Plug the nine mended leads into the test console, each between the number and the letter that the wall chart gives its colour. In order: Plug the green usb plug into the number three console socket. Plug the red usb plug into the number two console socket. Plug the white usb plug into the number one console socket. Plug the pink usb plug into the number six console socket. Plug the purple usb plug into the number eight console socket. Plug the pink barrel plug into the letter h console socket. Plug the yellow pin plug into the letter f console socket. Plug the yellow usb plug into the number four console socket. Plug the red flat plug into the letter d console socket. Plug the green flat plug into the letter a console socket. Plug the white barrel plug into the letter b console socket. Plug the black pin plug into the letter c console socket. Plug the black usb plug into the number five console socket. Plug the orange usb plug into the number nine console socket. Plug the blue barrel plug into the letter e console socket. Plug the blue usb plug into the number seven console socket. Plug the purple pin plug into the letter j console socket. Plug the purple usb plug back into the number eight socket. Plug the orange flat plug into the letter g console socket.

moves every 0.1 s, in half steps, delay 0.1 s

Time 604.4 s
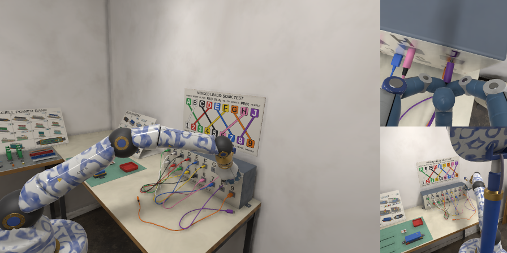C513 R549604444527582550556529423009t500493634i504509632m518490595e453550399

R511498513
R511496511t500503498
R512500510
R510500509501500497500
R507502508
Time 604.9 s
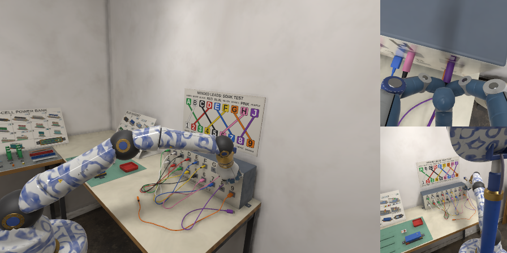C513 R550605445527582550556529423009t500493633i504508632m518490595e453551399

R502502506
R502502506
R502502506
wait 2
Rt500494499i505503501
Rt500494500i510501505
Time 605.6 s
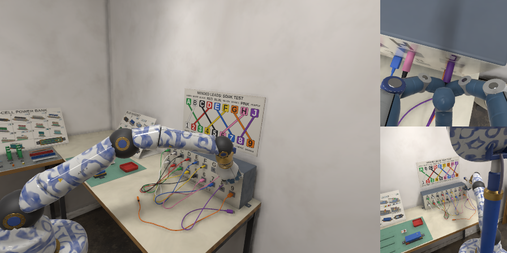C513 R550605445527582550557529423009t500493633i504508632m518490595e453550399

Rt500494500i512499505
Rt500494500i512499505
Rt500492502i512499504
Rt500490504i511500504
Rt500493504i507502503
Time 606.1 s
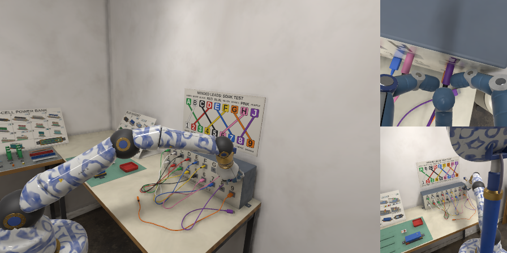C513 R550605445528582551557529423023t500482633i519509638m518490595e453550399

Ri502503502
Ri497505502
Rt500500501i493505501
Ri492504501
Ri497499502
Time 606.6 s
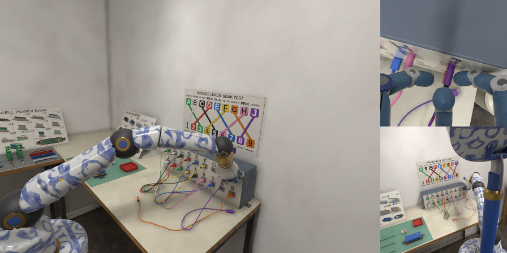C513 R550605446528582551557529423027t500477637i516515640m518490595e453550399

R499498496t500509496i497491492m491505519
R489492487m475514535
R476484475m476514531
R461476459498502501500i499497496m479512519
R452476445496506501500m487507509
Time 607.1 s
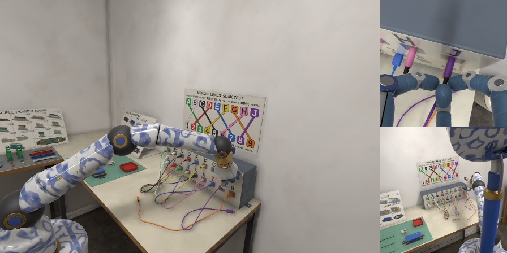C513 R547603442528582551556529423004t500486633i512507633m498501626e448543397

R452482439493514505500m493504505
R456490440489522506500
R473502450488526507500i500500501
R490512463488530507500
R503520473486532509500
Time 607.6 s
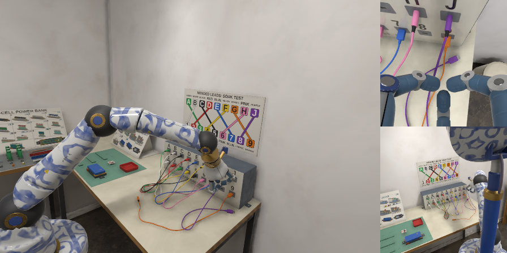C513 R537600427533586540541525412011t500486633i511506632m489506632e436531396

R506522481488530509500
R506518487490526508500
R505514490492520507500
R504510492495514504500
R502506495496508501500
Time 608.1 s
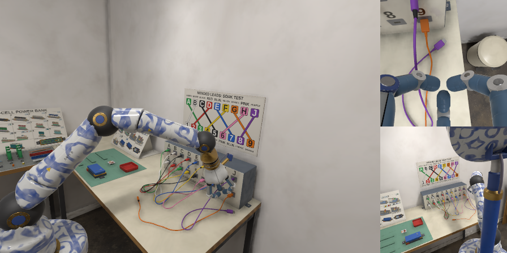C513 R538605422534591524518519403011t500486633i511506633m489506632e437534402

R501502497498504501500
hold
hold
hold
R500500500m507496501
Rm512493490
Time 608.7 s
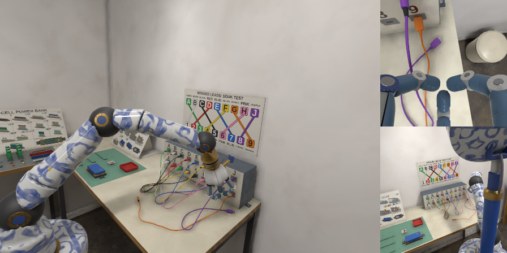C513 R538606421534591522515518403011t500486633i511506633m489506633e437534402

Rm512493490
Rm512493489
Rm510494488
Rm510495487
Rm509495487
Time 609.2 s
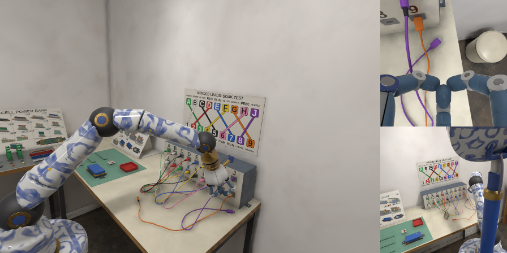C513 R538606421534591522515518403007t500486633i511507633m506496619e437534402

Rm508496486
Rm507496486
Rm506497487
hold
Rm502499495
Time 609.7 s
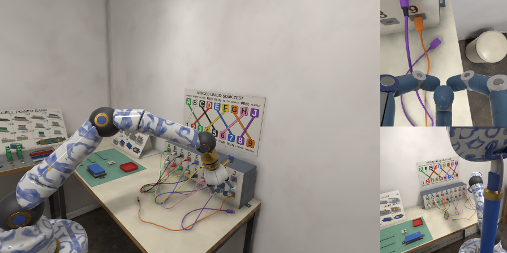C513 R538606421534591522515518403015t500486633i511506633m517491599e437534402

R498500501
R488500507501500502500
R474502516503500503500
R460506525508500505500
R450512532509500507500
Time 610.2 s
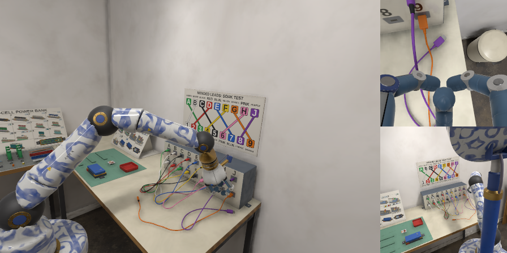C513 R535606424533591524515520403016t500486633i511506633m518490595e434532402

R445524535509500507500
R446532537509500507500
R456532531507500506500
R468528523
R480518516503500503500
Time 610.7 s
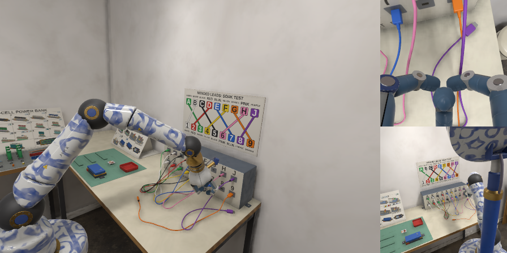C513 R521614433528591531513528405016t500486633i511506633m518490595e428528403

R487512511
R493506505
hold
hold
hold
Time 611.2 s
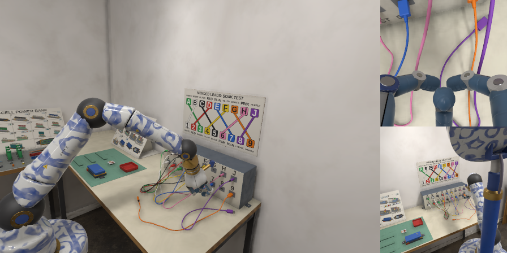C513 R519616435527591532513529405016t500486633i511506633m518490595e427528403

R514506514
R526512531503500501500
R533516537
R529516532503500501500
R518532521
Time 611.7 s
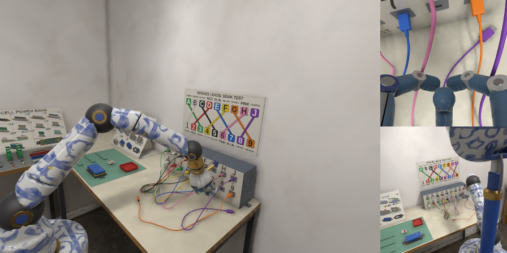C513 R525619442526591533513530406016t500486633i511506633m518490595e433534407

R507552508e516524515
R500560500
R498560501
R500546500
R501532497
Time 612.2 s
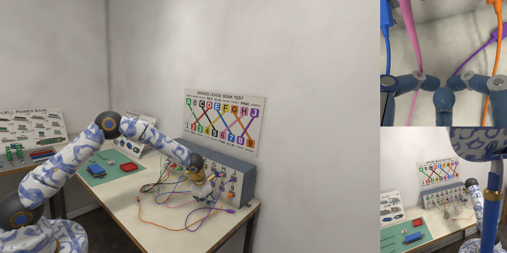C513 R526633443526591533513531406016t500486633i511506633m518490595e438540410

R499520498
R498514501
R498510501
R500508500
R500506500
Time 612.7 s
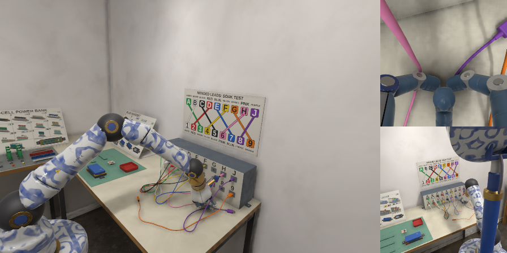C513 R526637443526591533513531406015t500486633i512506633m518490595e439541410

Ri500501500
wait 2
R494504500
R487502499
R474502495
R464502490
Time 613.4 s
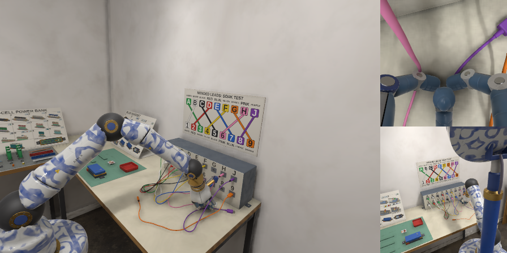C513 R524637442527591533513531406016t500486633i513505632m518490595e437539409

R456502486
R451502482
R447502477
R447502473
R448502468
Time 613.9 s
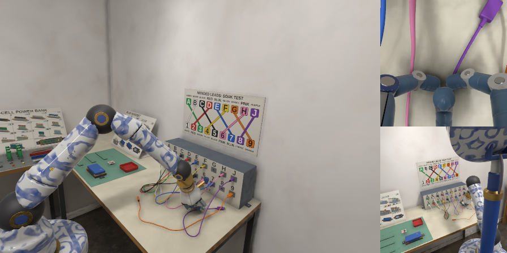C513 R512637438527590533513531406016t500486633i514505632m518490595e430531405

R448502468
R449502466
R453502466
R460502472
R468502478
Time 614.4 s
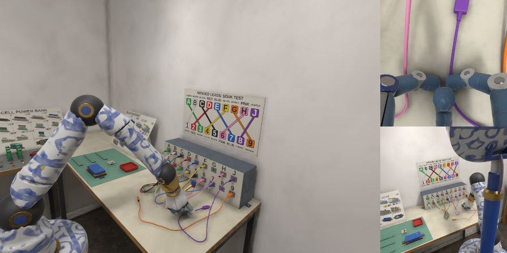C513 R499637429527590533513531406016t500486633i513504632m518490595e424524398

R479502484
R488500490
R493494494
R499488496
R499490498
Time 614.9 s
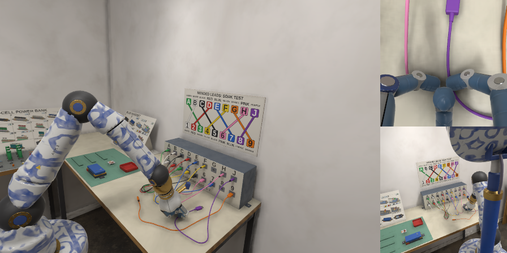C513 R495636426526591533513531406016t500486633i512506632m518490595e421522395

R500496500
hold
hold
R503484503
R508468505498500501500
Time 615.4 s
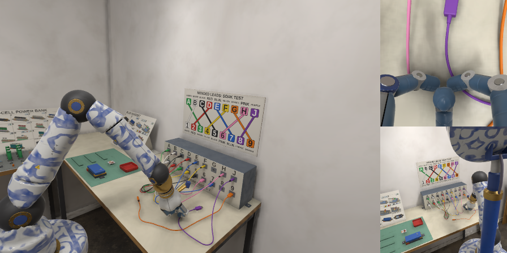C513 R495634426526591533513531406016t500486633i512507632m518490595e420522395

R522460507492504501500
R532460512484508504500
R541464512481512505500
R544470514479514506500
R536476512481512505500
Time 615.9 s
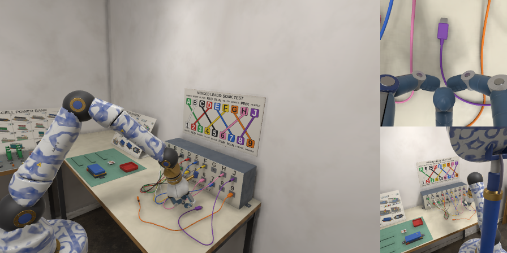C513 R504624428524595519504519402016t500486633i512507632m518490595e419524405

R527482509484508504500
R518488504491506503500
R512494504494504502500
R507496502
hold
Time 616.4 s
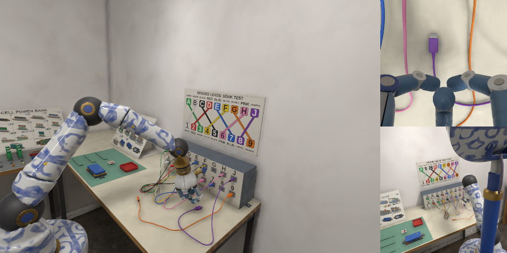C513 R508622430522597509499510401016t500486633i512507632m518490595e421528411

hold
hold
R506510515499502503500
R510524528497502503500
R513550534497502503500
R511564530499502503500
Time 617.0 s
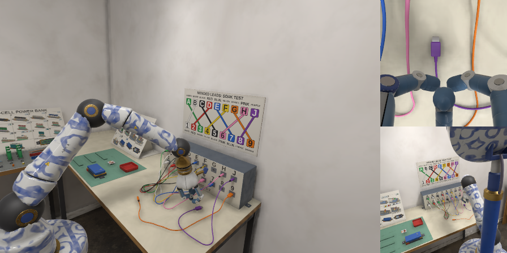C513 R510625433521597508498508400016t500486633i512507632m518490595e424533415

R509554518501502502500
R502534506
R500518500
R500514500500500500500
R503510501
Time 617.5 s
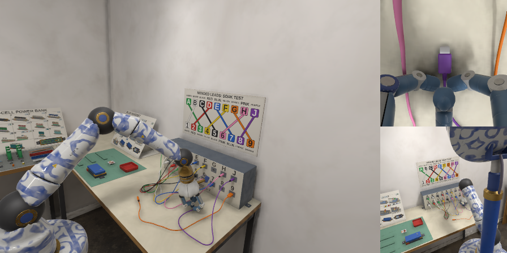C513 R511636437520598507496508400016t500486633i512507632m518490595e428538418

R505504502
R508502504
R508502504
R503504503
R500506500
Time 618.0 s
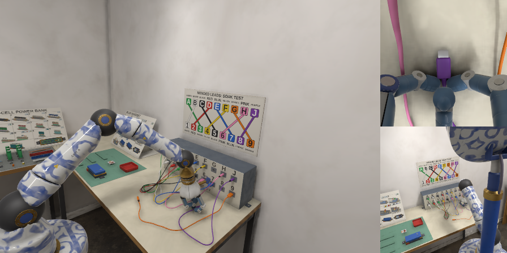C513 R513637437519598507496508400016t500487632i512507632m518490595e429539419

R500506500
R500506500
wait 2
R500504500t500502501i498499501m487507530
R500502500t500504501i496498501m482510537
R503502501t500504501
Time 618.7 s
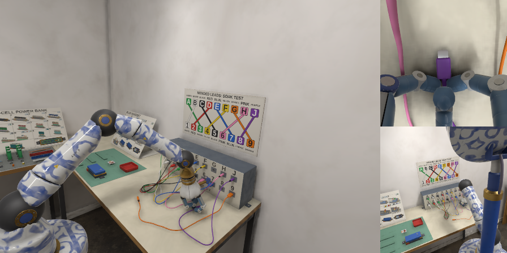C513 R513637437520598507496508400011t500488632i511506632m514492610e429539419

Rt500504501i496498500
R503506501t500505500i495496500
R503506501t500506499i495496499
Rt500502499i498497498m492504509
Rt500505496i494494495m495501506
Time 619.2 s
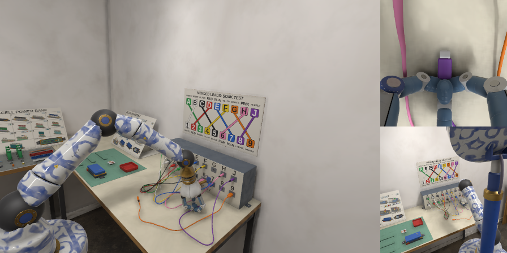C513 R513637438520598507497508400003t500492634i508507634m509497624e430539419

Rt500506496i493494494m496501505
hold
Rt500506496m505496493
Rm505495492
Rm505495492
Rm505496492
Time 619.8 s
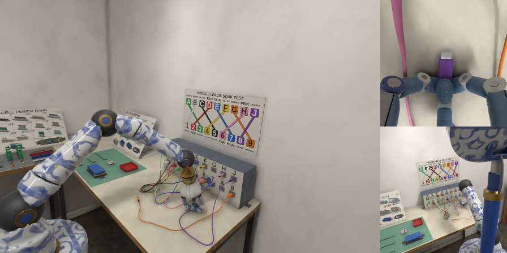C513 R514637438520598507497508400005t500492633i506507633m513493618e430540419

Ri495494496m505497491
Rm504498491
Rm503499493
Rm501499495
hold
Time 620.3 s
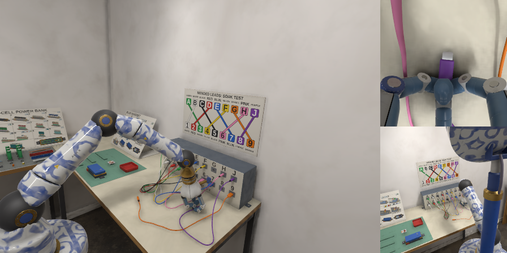C513 R514637438520598507497508400009t500492633i506507633m519489606e430540419

hold
R501492497
R501478497501496497500
R505470492507488491500m500500496
R508470486514482486500
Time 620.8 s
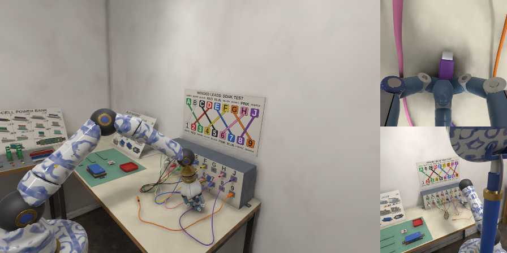C513 R514633437522597510501510401009t500493633i506507633m519489603e429537416

R513474482518478485500m500500496
R516478486522474485500m500501497
R522482490522474485500m500501497
R528486496524474485500m500501497
R540492509525474486500
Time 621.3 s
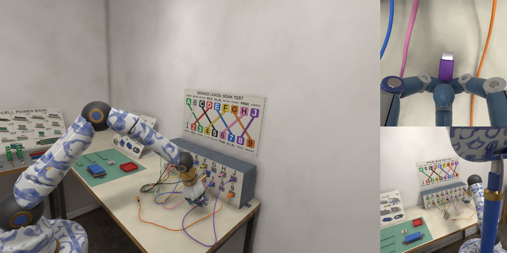C513 R519628435530589534525527407009t500493633i506507633m519490598e432530401

R548498520524476489500
R551504534521480492500
R550506543517486494500
R540506545
R530504540504498499500
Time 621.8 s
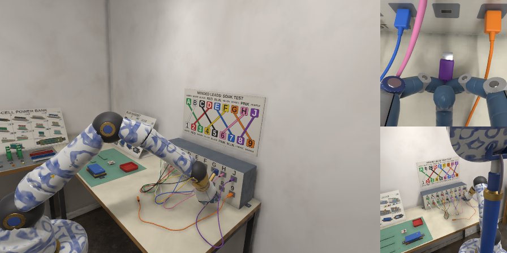C513 R532628444529581551541538417009t500493633i506507633m518490597e444539397

R520502531
R514502520
R507502512
R505502509
hold
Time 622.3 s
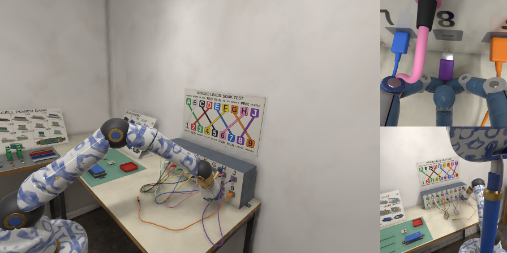C513 R535629450529581552541538417009t500493633i506507633m518490597e446543400

hold
hold
R505502507
R509504514
R509504514
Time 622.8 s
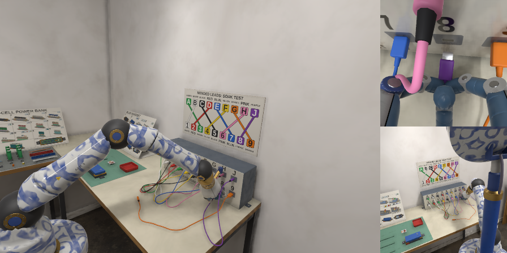C513 R536630451529580552541538417009t500493633i506507633m518490597e447544400

R507500508
R507498506
R505498507
R504496505
R503494503
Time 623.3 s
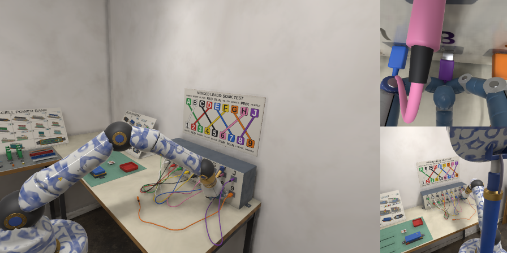C513 R538629453529580552541538417009t500493633i506507633m518490597e448545402

R503492503
R501492502
R503488501
R503486501m499500498
R504486500498500501500
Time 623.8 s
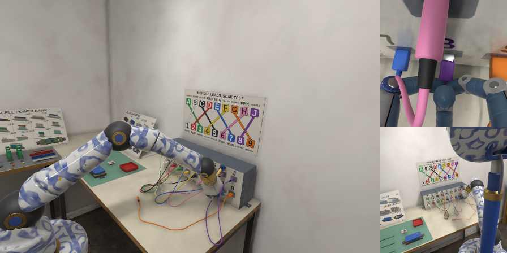C513 R538627453529581552541538417009t500493633i505507632m518490596e447545402

R507484502
R507484502i497493497
R507484502500500500500t500504497
R507488502
hold
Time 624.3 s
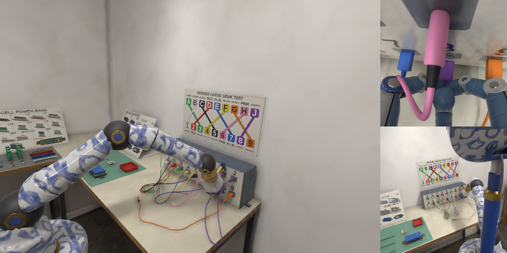C513 R538624453528582551541538417008t500493633i505507631m518490595e447545402

hold
R508496504
hold
R511496507
R516496509
R519494512
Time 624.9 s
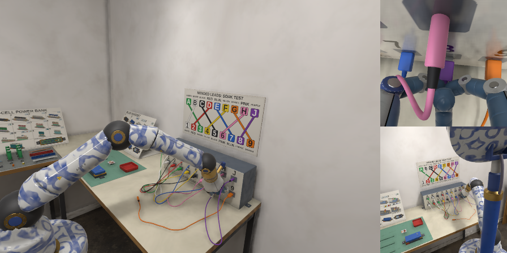C513 R538624453527582551542537417008t500493632i505507631m518490595e447545402

R523494515
R525494514t500502498
R517496511
R519496510
R516496509t500503499
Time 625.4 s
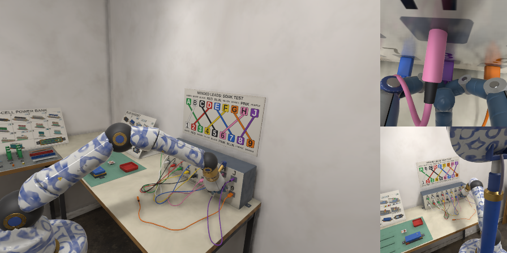C513 R539624454527582551542537417008t500492632i505507631m518490595e448547403

R510496505
R504498500
R504498500500502500500
hold
hold
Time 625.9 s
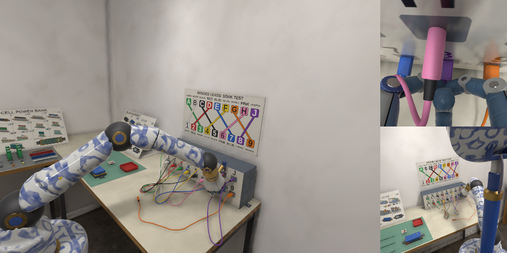C513 R539624454528582551541537417008t500492633i505506631m518490595e448546403

Rt500495498i505503500
Rt500494500i509503505
Rt500494500i510501505
Rt500493501i511499505
Rt500493501i512499505
Rt500492502i512499505
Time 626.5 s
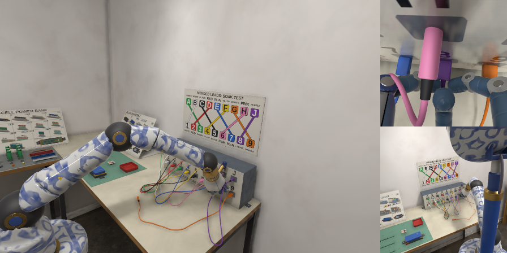C513 R540624453528582551541537417017t500485631i510509634m518490595e448546403

Rt500491503i512499504
hold
Rt500492506i497503502
Rt500499503i494501501
Rt500501502i494500501
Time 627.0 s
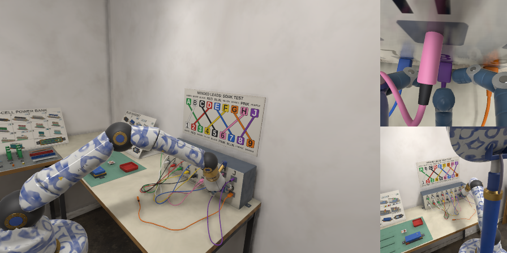C513 R540624454528581551541538417029t500475636i520510639m518490595e448546403

Ri495498501
R497498499t500501501
R489496489t500500501i496498501
R480494480i496497501
R472492472i496497501
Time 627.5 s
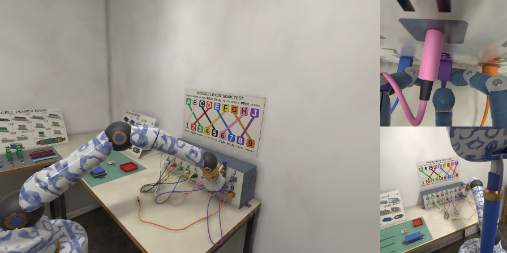C513 R539623453528581551541538417025t500477637i515509641m518490595e446543401

R468490467i499499501
R463488458496500495500i504502503
R456484450493500492500i506503503
R452482445490500491500i505503503
R455484448490500491500i504503503
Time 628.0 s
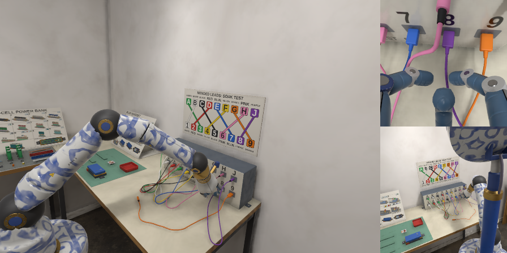C513 R529620442532581548542533416026t500477638i516509644m518490595e436531395

R471490468
R489496489
hold
hold
R483496494496492501500t500509495i513507498m491505518
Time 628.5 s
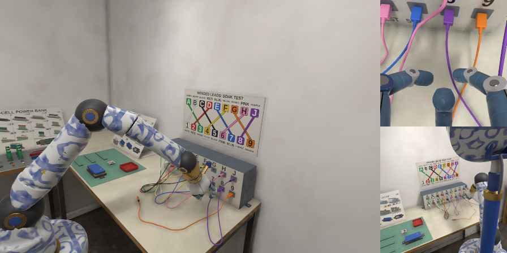C513 R524618436535582546544529415028t500477638i519511647m518490595e432528393

R465492487493482505500i511506490m470517538
R444488480489474506500i506503486
R430488477488466507500i500500489
R417488478484460508500i495497494
R409490480482458509500i492495499
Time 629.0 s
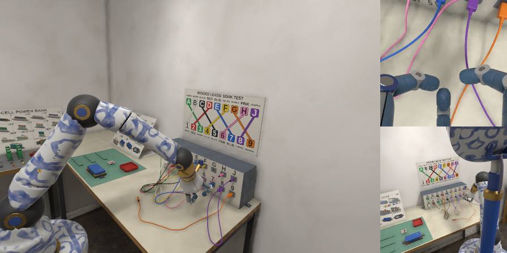C513 R510616432522587545560524424022t500485633i526515633m490506632e425522389

R405498491481456507500i489494499
R404506501482456504500i489494500
R406514512484456504500t500503499i498499498m503498498
R405518520484456502500t500500501i499499500m499500500
R407524526485458499500t500500499i499499499m500500499
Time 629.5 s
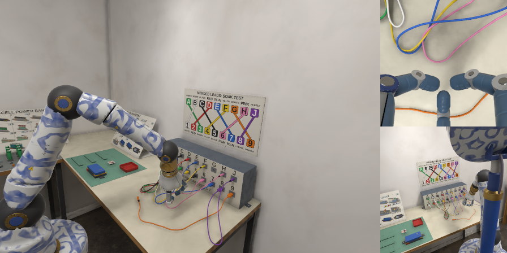C513 R485617431503593536585517450013t500487632i515509632m489506632e415517388

R409526530487460499500t500499501i497498501m498501501
R409526532487460499500t500499500
R411526531487462499500
R427522527490468497500
R446516520493476498500
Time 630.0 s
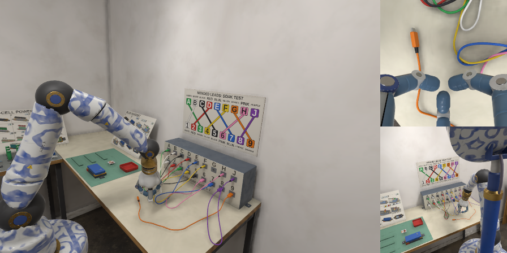C513 R460624439495597524598510482013t500485633i513508633m487507633e408515389

R462510512495484498500
R475506507497490499500
R489502504498494501500
hold
hold
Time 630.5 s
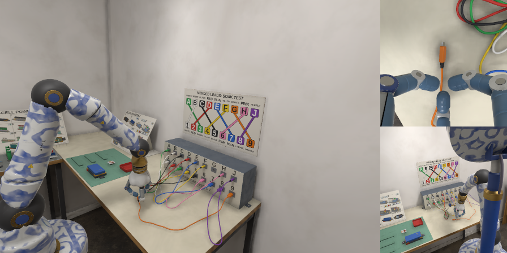C513 R453627441494598520599508493013t500485633i513507633m487507633e406515390

hold
R500500500m507496501
Rm512493490
Rm512493490
Rm512493489
Rm510494488
